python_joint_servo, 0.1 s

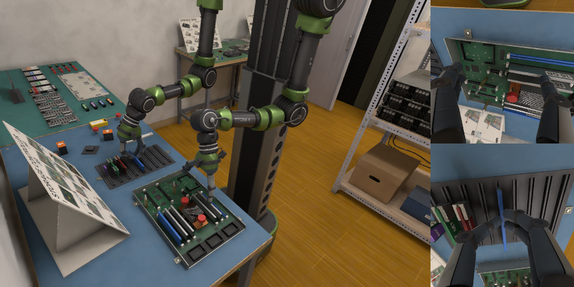R joints -7 -3 97 -9 -59 -165, 500 -183 41, -6 1 -100, -99 10 6, 0, tips 0 -9 145, 12 9 146, -12 9 146. L joints -19 -6 106 -29 -98 -80, 438 127 68, 11 -23 -97, 13 97 -22, 126, tips 0 75 145, 12 -74 147, -12 -74 146. Torso joints 752. Base. Camera 908 608 702, -62 -55 -57, -70 71 7
right.servo_j([-0.119, -0.045, 1.700, -0.151, -1.033, -2.888])
right.gripper.move(0.000)
right.move_thumb(0.000, -0.009, 0.145)
right.move_index(0.012, 0.009, 0.146)
right.move_middle(-0.012, 0.009, 0.146)
left.servo_j([-0.331, -0.106, 1.852, -0.502, -1.707, -1.391])
left.gripper.move(0.126)
left.move_thumb(0.000, 0.075, 0.145)
left.move_index(0.012, -0.074, 0.147)
left.move_middle(-0.012, -0.074, 0.146)
torso.move(0.752)
base.move(0.000, 0.000, 0.000)

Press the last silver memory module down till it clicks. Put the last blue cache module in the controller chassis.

right.servo_j([-0.119, -0.044, 1.698, -0.151, -1.030, -2.888])
right.move_thumb(0.000, 0.008, 0.136)
right.move_index(0.012, -0.005, 0.140)
right.move_middle(-0.012, -0.005, 0.140)
left.servo_j([-0.306, -0.108, 1.856, -0.460, -1.689, -1.411])
left.gripper.move(0.117)
left.move_thumb(0.000, 0.070, 0.147)
left.move_index(0.012, -0.074, 0.146)
